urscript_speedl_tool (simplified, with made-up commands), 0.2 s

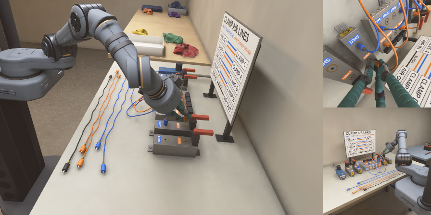R 123 440 636, 53 72 45, -27 -36 89, 17. Base. Camera 1362, 5 54 84, 100 -10 0

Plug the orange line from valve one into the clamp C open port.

speedl(in_tool([0.005, -0.002, 0.004, 0.00, 0.00, 0.00]), a=5)
rq_move(254)
set_base([0.000, 0.000, 0.00])
